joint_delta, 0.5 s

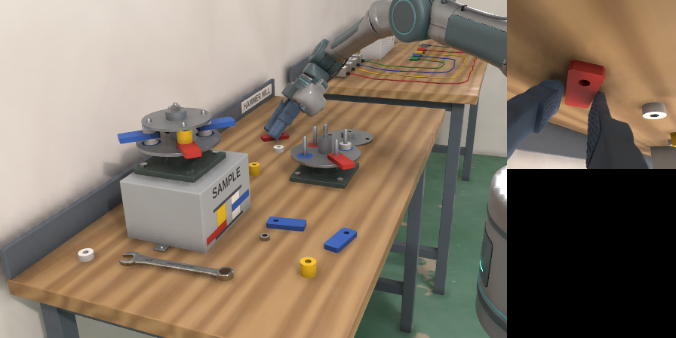R joints 39 74 45 46 65 -97, 729 -360 21, 46 46 -76, -62 78 10, 32. Torso joints 180. Camera 174 982 530, 39 -84 -39, -91 -40 -4

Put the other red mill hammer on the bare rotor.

R500490512501498498484
